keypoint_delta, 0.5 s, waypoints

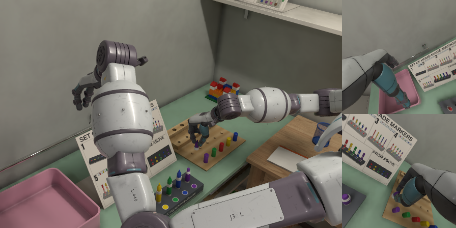R 164 907 1211, 0 100 1, -72 0 69, 2, tips 21 41 153, 24 71 155, 9 55 79. L -192 586 908, 0 100 0, 77 0 -64, 119, tips 22 14 152, 30 -130 154, 6 -130 154. Base. Camera 1050, 3 54 84, 100 -6 0

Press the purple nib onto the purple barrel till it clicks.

R458460358498501506500501495t503511497i502490496m500501500 L500499500500501500500500500 B500500500
